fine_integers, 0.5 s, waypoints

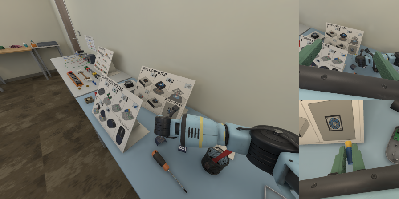R 629 -55 75, 73 -24 -64, -33 -94 -2, 13. L 317 228 582, 87 -38 -32, -42 -90 -6, 110. Base. Camera 189 11 551, 79 10 -60, 13 -99 0
62903,-5542,7476,26955,-4667,12753,1299,31689,22796,58230,23290,-5670,16907,11000,0,0,0

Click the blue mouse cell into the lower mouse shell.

59015,-15403,5525,23118,-11134,10807,833,31699,22783,58225,23291,-5668,16904,11000,-1,2,0
